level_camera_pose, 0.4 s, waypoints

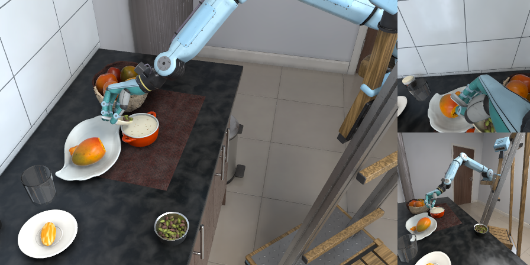R -270 811 974, -39 74 -55, -86 -8 51, 9, tips 15 31 125, 21 56 126, 5 55 126, -13 55 121, -27 51 109. Camera 953, 0 67 74, 100 1 0
R433703493461574445414492551009t500500500i500500500m500500500r500500500l500500500

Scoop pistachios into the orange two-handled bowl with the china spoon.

R432700498450556434420499560000t500514496i499492497m500499500r501497500
